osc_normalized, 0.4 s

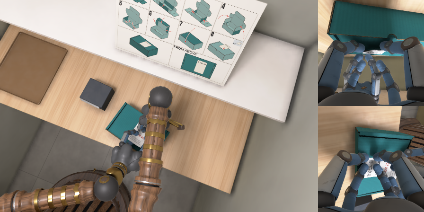R 649 -264 102, -26 3 -96, -61 77 19, 22, tips 0 -20 178, 22 0 179, 0 21 179, -22 -1 179. L 576 -231 114, 68 -8 -73, -44 75 -49, 57, tips 0 43 178, 34 0 178, 0 -34 178, -33 0 178. Base. Camera 534 -343 1134, 21 8 -97, 35 -94 0

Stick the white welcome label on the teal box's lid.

[0.000, 0.000, 0.000, 0.000, 0.000, 0.000, 0.64, 0.000, -0.007, 0.000, 0.000, 0.000, 0.000, 0.000, 0.000, 0.000, 0.000, 0.007, 0.003, 0.001, 0.001, 0.019, 0.000, 0.000, 0.000, 0.58, 0.000, -0.031, -0.004, 0.000, 0.000, -0.002, 0.000, -0.001, -0.002, -0.009, 0.000, -0.003, 0.000, 0.000, 0.000]
